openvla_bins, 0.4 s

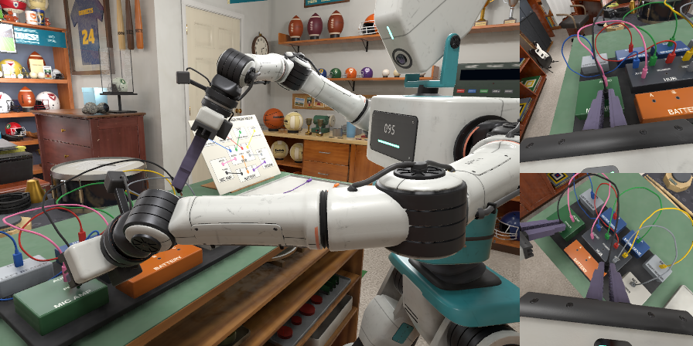R -168 17 732, -47 87 17, -6 -23 97, 10. L -298 172 580, -67 44 60, 59 -18 79, 10. Base. Camera 380, 1 -97 -23

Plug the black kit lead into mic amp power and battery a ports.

128 128 128 128 128 128 0 128 135 130 128 128 128 1 128 128 128
